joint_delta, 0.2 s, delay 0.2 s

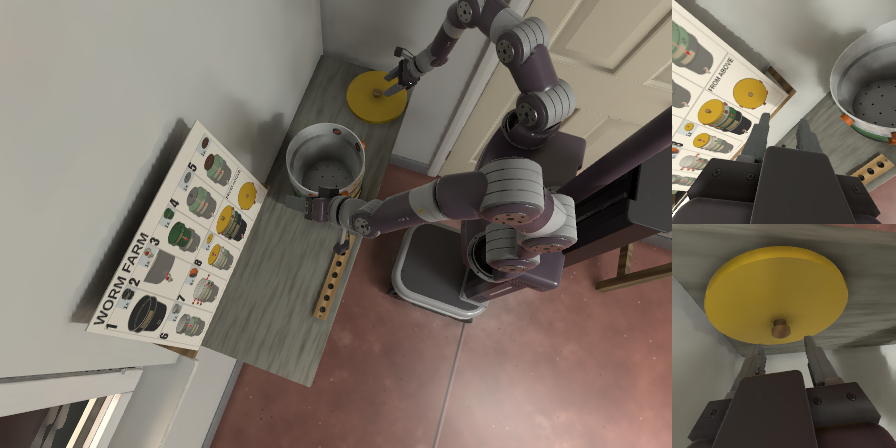R joints 41 63 22 83 110 34 16, 490 -409 85, 61 17 -78, -27 96 0, 56. L joints 14 2 29 111 -48 -24 -21, 550 239 436, 83 -11 -54, -51 -52 -68, 40. Torso joints 806. Base. Camera 338 520 1310, 12 -28 -95, -94 -34 -2

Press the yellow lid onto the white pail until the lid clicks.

R472545475453491485544500 L500501500499500500500500 B500500500
